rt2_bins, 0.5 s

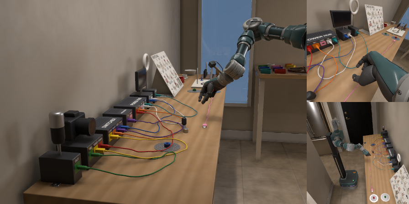R 542 -160 95, 44 23 -87, 52 -85 4, 13, tips 14 27 124, 15 67 125, 7 44 74, -10 40 66, -21 39 59. Base. Camera 268 1391 454, 31 -92 -23, -95 -31 -2

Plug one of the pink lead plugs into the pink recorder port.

0 111 169 117 133 129 251 221 128 128 128 128 128 128 128 128 128 128 128 128 128 128 128 128 128 128
